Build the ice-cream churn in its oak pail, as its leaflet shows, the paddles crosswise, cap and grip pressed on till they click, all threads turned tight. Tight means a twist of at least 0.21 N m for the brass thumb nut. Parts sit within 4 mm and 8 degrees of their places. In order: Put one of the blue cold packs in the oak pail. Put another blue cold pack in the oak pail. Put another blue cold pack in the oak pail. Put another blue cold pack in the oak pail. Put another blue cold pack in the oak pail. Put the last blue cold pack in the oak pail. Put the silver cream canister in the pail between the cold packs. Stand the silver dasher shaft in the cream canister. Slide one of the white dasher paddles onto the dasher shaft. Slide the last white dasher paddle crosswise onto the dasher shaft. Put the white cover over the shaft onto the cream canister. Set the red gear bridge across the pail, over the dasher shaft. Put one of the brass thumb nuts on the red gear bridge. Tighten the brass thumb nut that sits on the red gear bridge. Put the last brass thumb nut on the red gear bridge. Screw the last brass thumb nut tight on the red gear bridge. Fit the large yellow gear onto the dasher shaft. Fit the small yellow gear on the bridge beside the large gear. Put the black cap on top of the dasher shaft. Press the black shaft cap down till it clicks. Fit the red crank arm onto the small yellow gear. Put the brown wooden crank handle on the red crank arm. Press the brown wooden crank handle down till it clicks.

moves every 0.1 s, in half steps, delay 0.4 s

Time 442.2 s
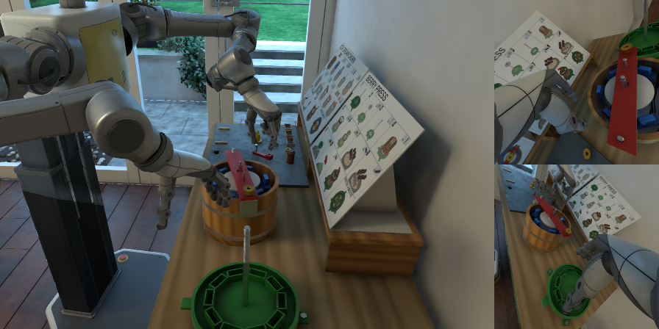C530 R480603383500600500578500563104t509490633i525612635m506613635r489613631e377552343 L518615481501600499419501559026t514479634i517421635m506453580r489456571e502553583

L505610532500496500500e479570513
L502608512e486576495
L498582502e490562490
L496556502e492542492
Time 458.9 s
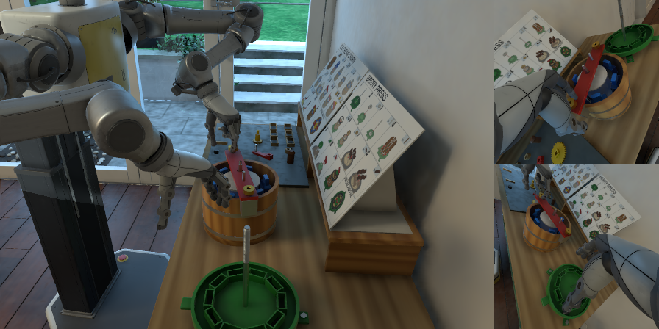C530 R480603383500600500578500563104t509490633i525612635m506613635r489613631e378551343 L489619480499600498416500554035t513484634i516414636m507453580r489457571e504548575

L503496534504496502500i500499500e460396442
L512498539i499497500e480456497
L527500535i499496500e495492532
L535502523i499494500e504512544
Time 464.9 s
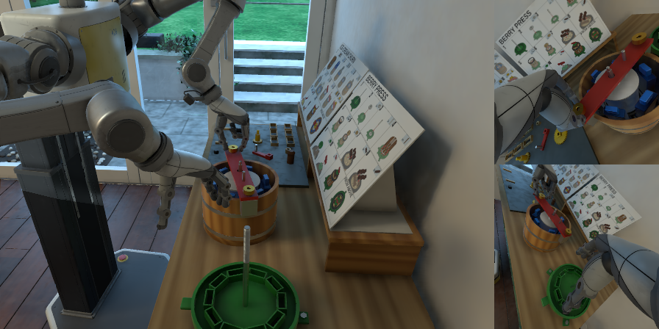C530 R480603383500600500578500563104t509490633i525612635m506613635r489613631e378551343 L497619480500600500401500514014t515471634i516429635m507453580r489457571e498507541

Lt501484495i502516494m500500496
Lt502483495i503517494r500500497
Lt502482495i503517495m500500497r500500497
Lt501483495m500500497r500500497
Lt501483495m500500497r500500497
L498498502t501483495i502517494m500500497r500499497
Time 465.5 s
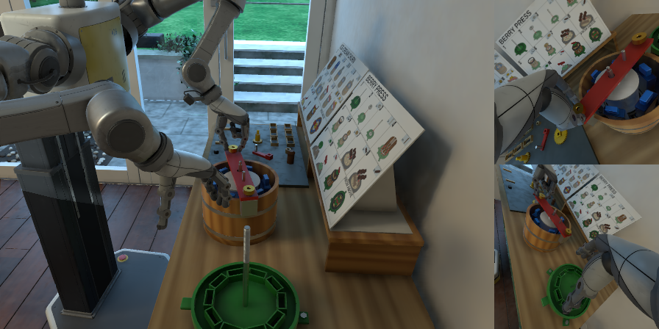C530 R480603383500600500578500563104t509490633i525612635m506613635r489613631e378551343 L497619480500600500401500514011t515469634i516432635m507452577r489456569e498507541

Lt502483495m500500497r500499497
L498498502500506500500t502483495m500500497r500499497e506508512
L498498502500540500500t501482495m500500497r500499497e518528561
L498498502500576500500t502482495m500500497
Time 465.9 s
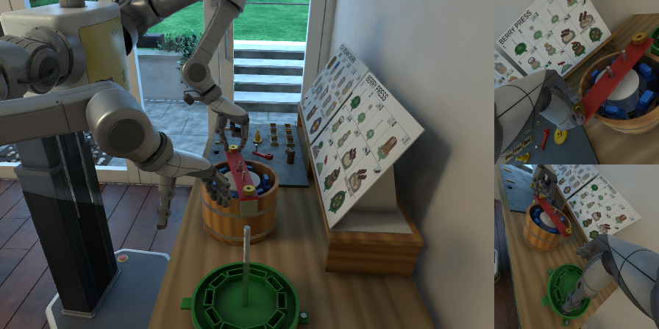C530 R480603383500600500578500563104t509490633i525612635m506613635r489613631e378551343 L497619480500600500401500513010t515469634i518432635m507452574r489456565e498507541

L498498504498594500500t502482495m500499497r500499498
L498498504498598500500t502482495r500499499e498506594
L498498502498598500500t502482495
L500498502500598500500t502483495r500499500
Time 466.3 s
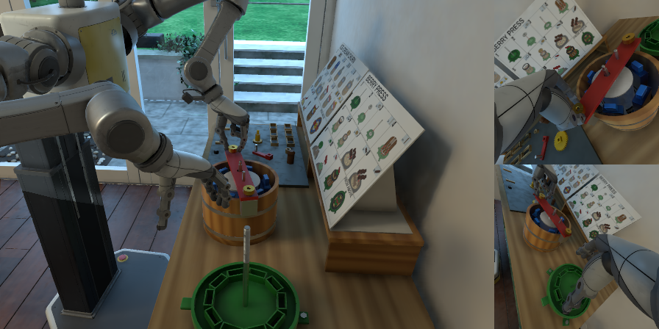C530 R480603382500600500578500563104t509490633i525612635m506613635r489613631e378551343 L497619480500600500405500532011t515469634i517432635m507452570r489455561e499509546

L500498504500598502500t502482495
L500498504500598502500t502482495
L500498502498598502500t502483495
L500498502500598502500t502483495e511522484
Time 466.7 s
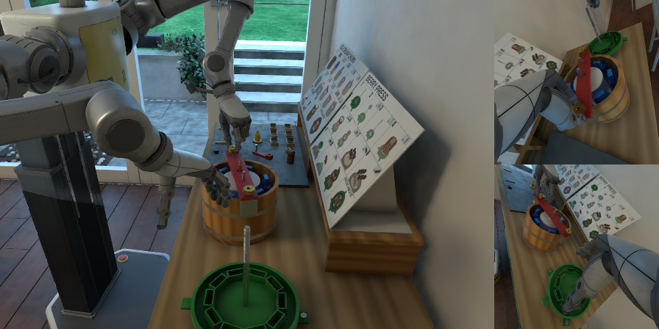C530 R480603383500600500578500563104t509490633i525612635m506613635r489613631e377551343 L497619480501600500448500585011t515469634i517432635m507451567r489454560e500511565

L500498502500598502500t502483495e513524466
L502498504502592502500t502482495
L500496502500560502500t502484495
Lt501488497i502514496
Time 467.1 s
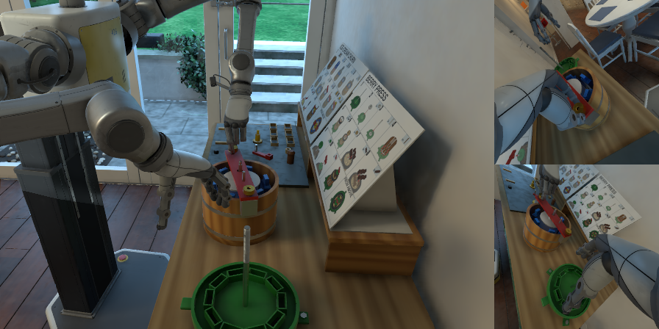C530 R480603383500600500578500563104t509490633i525612635m506613635r489613631e377551343 L497619480501600500516500599011t515469634i517432635m507451567r489453560e499512570

Lt500496499i500505499
Lt500501500i500499500
hold
L500498500t500501500
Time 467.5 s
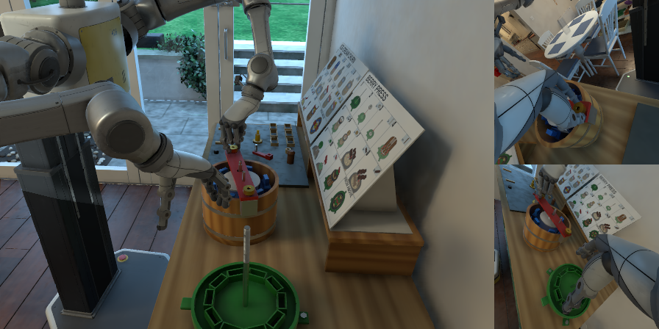C530 R480603382500600500578500563104t509490633i525612635m506613635r489613631e377551343 L497619480501600499564500577010t516468634i517431635m507451567r489453560e501516564

Lt500501500i500500499
Lt499503500i500498500
Lt499508500i500493500m500501504r500501503
Lt499508500i500491500m500502507r500501505
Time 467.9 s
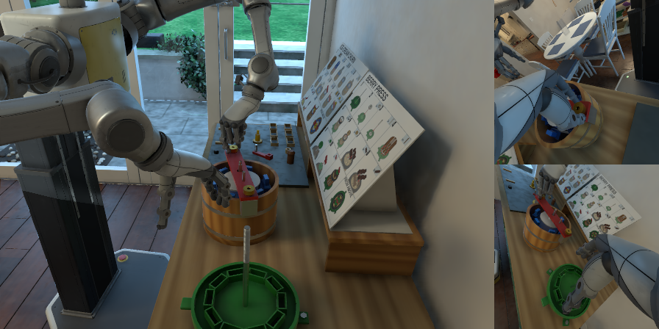C530 R480603383500600500578500563104t509490633i525612635m506613635r489613631e377551343 L497619480500600500564500577013t515469634i516429636m507451567r489453560e501516564

Li500494500m500501509r500501506
Lm500501508r500501506
Lr500501505
Lm499500503r500502504
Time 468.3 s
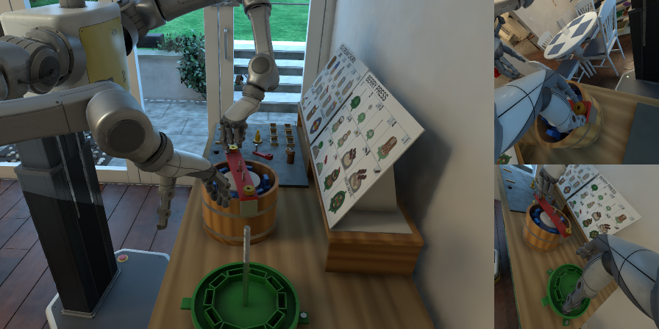C530 R480603383500600500578500563104t509490633i525612635m506613635r489613631e377551343 L497619480500600500564500577017t515472634i516426635m507452568r489453561e501516563

Lr500501503
hold
Lm500500501
L498498502500494500500
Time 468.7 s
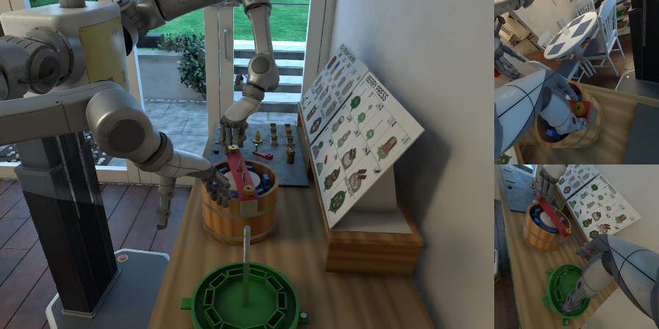C530 R480603383500600500578500563104t509490633i525612635m506613635r489613631e377551343 L497619480500600500564500577025t514478634i516420635m507454579r489455569e501516563

L498498502500462500500
L498498502500426500500
L496498504500406500500
L496498504498400500500
L498498504498400498500
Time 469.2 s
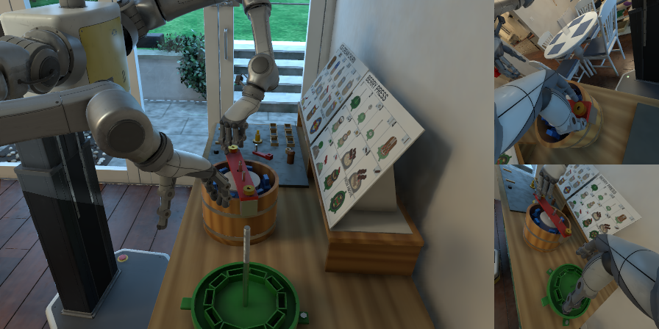C530 R480603383500600500578500563104t509490633i525612635m506613635r489613631e377551343 L497619480500600500562500578025t514478634i517420635m506453580r489456571e501515563

L498498502500402498500
L498498502500402498500e503490466
L498498502500402498500
L498498502500402498500e507496426
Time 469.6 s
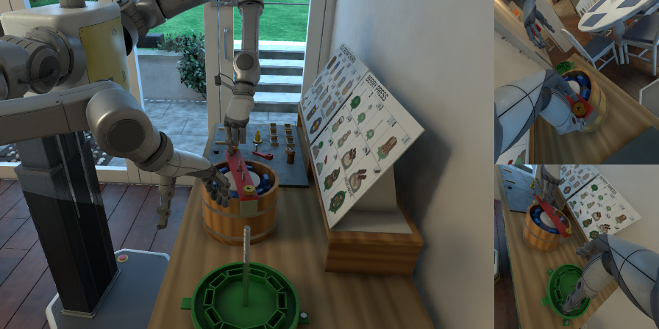C530 R480603383500600500578500563104t509490633i525612635m506613635r489613631e377551343 L497619480499600500507500600025t514478634i517420635m507453580r489456571e499512570

L496500502500402498500e504496408
L496500502500400498500
L496498502502408498500e494496400
L496498504502440498500
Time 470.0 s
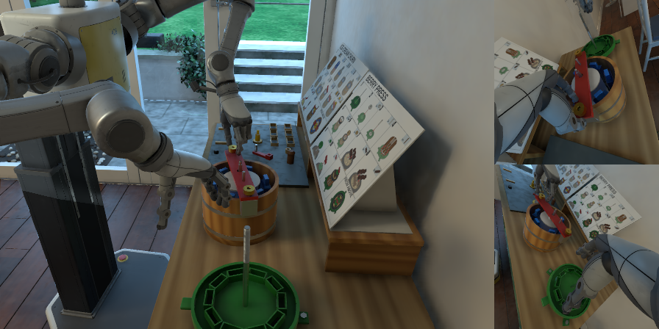C530 R480603383500600500578500563104t509490633i525612635m506613635r489613631e377551343 L497619480499600500440500580025t514478634i517420635m507453580r489456571e499510565

hold
hold
L498498504
L498498502
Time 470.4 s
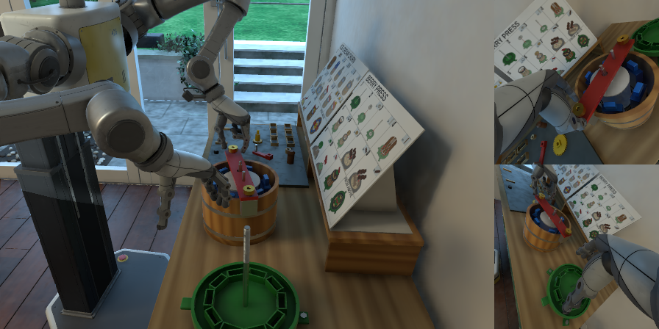C530 R480603383500600500578500563104t509490633i525612635m506613635r489613631e378551343 L497619480499600499403499524025t514478634i517420635m507453580r489456571e499510547

hold
hold
Lt500499500i500501500
Lt501496500i500504500
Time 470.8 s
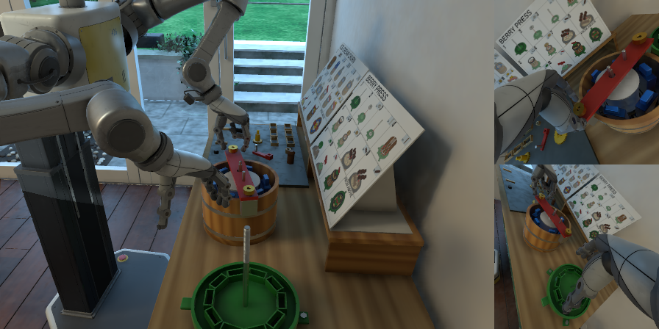C530 R480603383500600500578500563104t509490633i525612635m506613635r489613631e378551343 L497619480500600499401500514025t514478634i517420635m507453580r489456571e499510544

hold
Lt501496500i500504500
Lt501497500i500504500
Lt500497500i499504500
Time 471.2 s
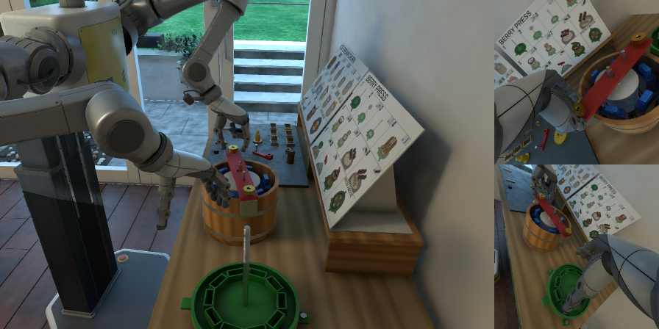C530 R480603383500600500578500563104t509490633i525612635m506613635r489613631e377551343 L497619480500600500401500514025t514478634i517420635m507453580r489456571e499509544

Lt500497500i499505500
Lt501497500i500505500
Lt500497500i500505500
Lt500501500i501505500
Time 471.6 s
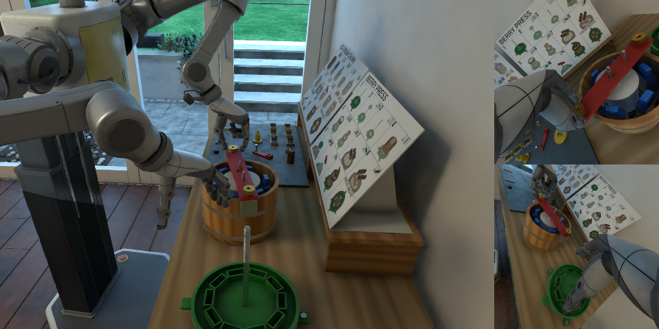C530 R480603383500600500578500563104t509490633i525612635m506613635r489613631e378551343 L497619480500600500401500514018t515474634i517425635m507453580r489456571e499509544

Lt500497500i500504499
Lt501490498i502510497m500500498r500500498
Lt501482495i502516494m500500496r500500497
Lt502481494i503517494
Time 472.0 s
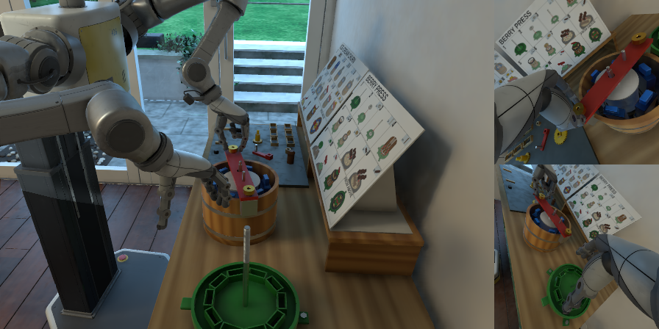C530 R480603383500600500578500563104t509490633i525612635m506613635r489613631e378551343 L497619480500600500401500514014t515471634i516429636m507453580r489456571e499509544

Lt502481494i503518494m500500497r500500497
Lt502482495m500500497r500500497
Lt501482495i502518494m500500497r500500497
Lt501488497i501513496m500500497r500499497
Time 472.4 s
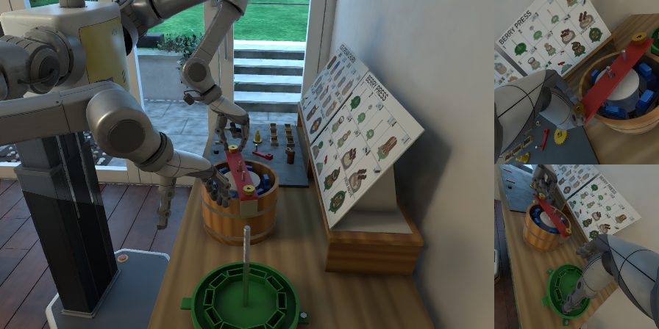C530 R480603383500600500578500563104t509490633i525612635m506613635r489613631e378551343 L497619480500600500401500514012t515470634i517431635m507453579r489456570e499509544

Lt500493498i500508498m500500497r500499497
L498498502500506500500t501492498m500500497r500499497
L498498502500538500500t501492498m500500497r500499497e503500534
L498498502500574500500m500499497
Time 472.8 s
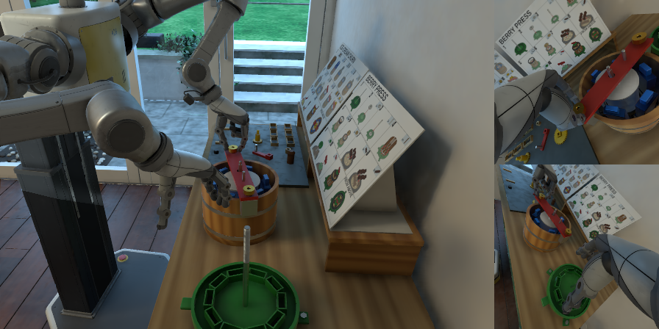C530 R480603383500600500578500563104t509490633i525612635m506613635r489613631e377551343 L497619480500600500401500514011t515469634i517432635m507453574r489456566e499510544

L498498502500594500500e504504594
L500498504498598500500t501491498i502509498r500499499e498504592
L498498502498600500500t501489498i502511497m500499499
L498498502500600502500t501487497i502513496
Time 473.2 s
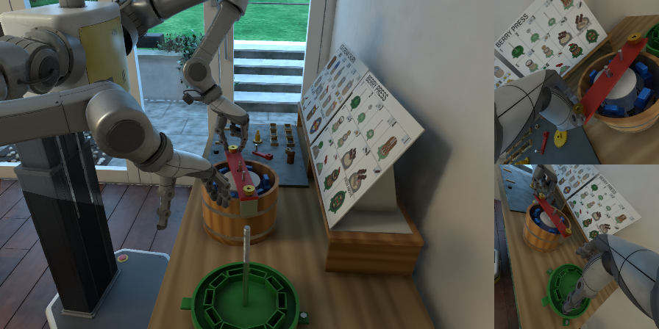C530 R480603382500600500578500563104t509490633i525612635m506613635r489613631e378551343 L497619480500600500403500524012t515470634i516431635m507453571r489455562e499509546

L498498502500598502500t501485496i502515495
L500498502498598502500t501484496i502516495
L500498504498598502500t501483495i503518494
L502498502500598502500t501483495
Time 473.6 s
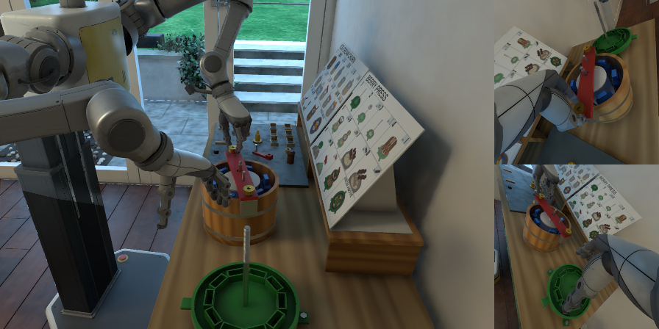C530 R480603383500600500578500563104t509490633i525612635m506613635r489613631e377552343 L497619480501600500434500575013t515470634i516431635m507452569r489454561e499510564

L500498500500598502500t501484495e515526469
L500498500500592502500t501484495
L496498502502560502500t501484495
L492498506502524502500t500489497i502514496
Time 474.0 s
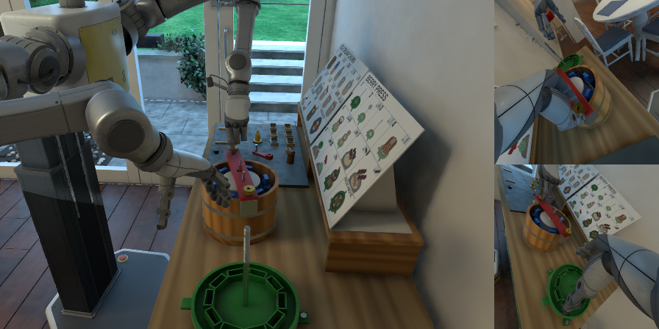C530 R480603383500600500578500563104t509490633i525612635m506613635r489613631e377552343 L497619480501600500507500600011t516468634i516431635m507451568r489453561e499512570

Lt500497499i501505499
Lt500501500i500499500
L492498506t500502500
L496498502500500502500
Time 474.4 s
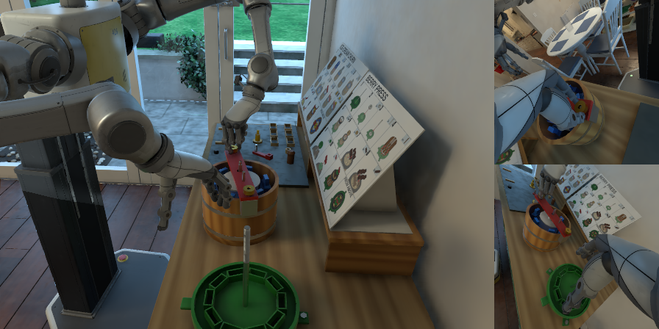C530 R481603382500600500578500563104t509490633i525612635m506613635r489613631e377551343 L498619479501600499560500580009t516466633i516431635m507451568r489453561e501515564

Lt500501500i500500499
Lt499503500i500498500
Lt499508500i500493499m500501503r500501503
Lt498510500i500492500m500501506r500501506
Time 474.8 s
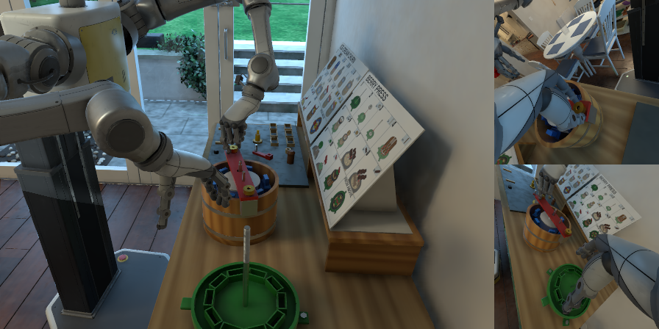C530 R480603383500600500578500563104t509490633i525612635m506613635r489613631e377551343 L497619480501600500564500577013t516468633i516428636m507451568r489453561e501516564

Lt499506501i500494500m500500506
Lm500500507r500501506
Lm500500506r500502505
Lm500501505
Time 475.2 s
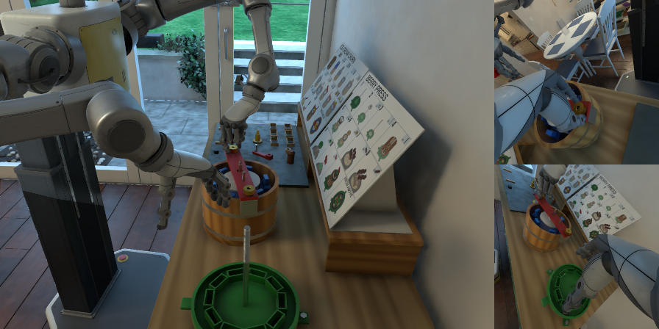C530 R480603383500600500578500563104t509490633i525612635m506613635r489613631e377551343 L497619480500600500564500577017t515472633i516426635m507452568r489454561e501516563

Lm500500502r500501502
Lm500500502
hold
L498496502500498500500r500500501
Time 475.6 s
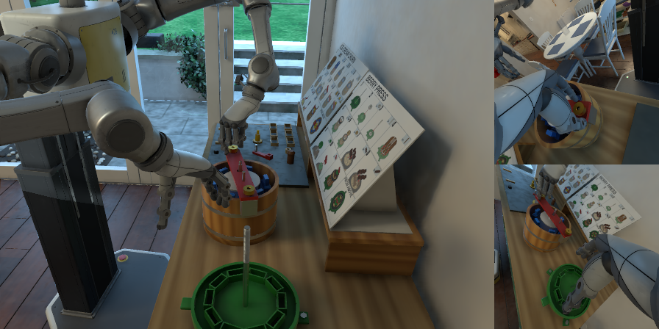C530 R480603383500600500578500563104t509490633i525612635m506613635r489613631e377551343 L497619480500600500564500577026t514478634i516420635m507452577r489456569e501516563

L498490502500486500500
L498482504500470500500
L498474504500448498500
L498470504498426498500
L498470502498404500500
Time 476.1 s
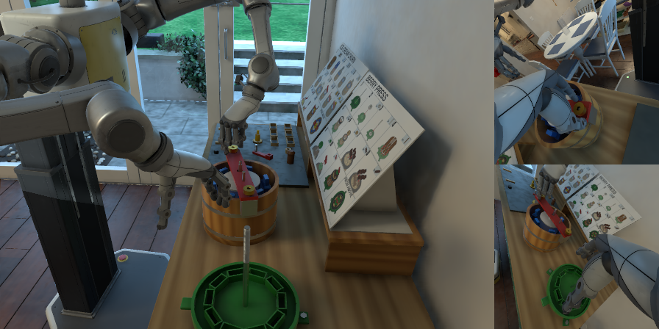C530 R480603383500600500578500563104t509490633i525612635m506613635r489613631e377551343 L497619480500600500563500578026t514478634i516420635m507453580r489457571e501516563

L498472502498390500500
L498480502500390500500i500501500
L498488504500402498500
L498494504500438498500
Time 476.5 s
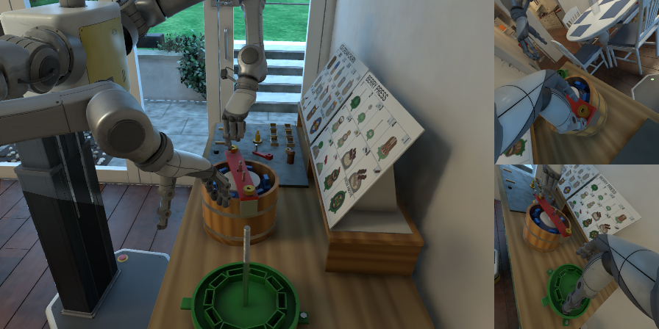C530 R480603383500600500578500563104t509490633i525612635m506613635r489613631e377551343 L497614480500600500524500597026t514478634i516420635m507453580r489457572e498509569

hold
hold
hold
L498500502
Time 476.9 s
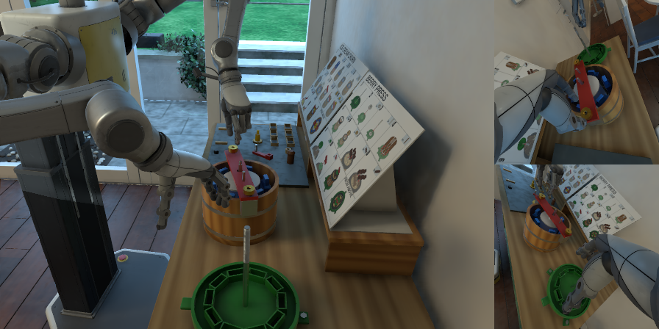C530 R480603383500600500578500563104t509490633i525612635m506613635r489613631e377551343 L497610480500600500453500588025t514478634i516420635m507453580r489457572e495501568

Lt499504500i501495501m499500504
Lt498513501i502486502m499496522
Lt496524500i505476501m498472546
Lt496527499i506473499m499447549
